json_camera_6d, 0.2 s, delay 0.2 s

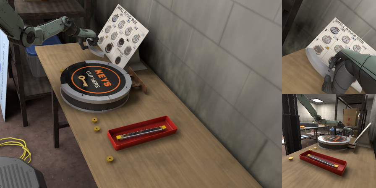R -319 -297 1776, 10 70 71, 85 -44 31, 14, tips 23 32 129, 24 78 131, 8 52 79, -13 49 71. Base. Camera 908, 16 -79 -59
{"arm": {"position": [-0.319, -0.297, 1.776], "rotation": [-0.525, -0.565, 0.637, 0.845, -0.436, 0.310], "gripper": 0.014, "thumb": [0.023, 0.032, 0.129], "index": [0.024, 0.078, 0.131], "middle": [0.008, 0.052, 0.079], "ring": [-0.013, 0.049, 0.071]}, "base": [0.000, 0.000, 0.000]}

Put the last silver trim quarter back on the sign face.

{"arm": {"position": [-0.317, -0.308, 1.768], "rotation": [-0.520, -0.561, 0.644, 0.847, -0.433, 0.308], "gripper": 0.000, "thumb": [0.023, 0.041, 0.125], "index": [0.025, 0.067, 0.126], "middle": [0.008, 0.052, 0.077], "ring": [-0.014, 0.050, 0.067]}, "base": [0.000, 0.000, 0.000]}
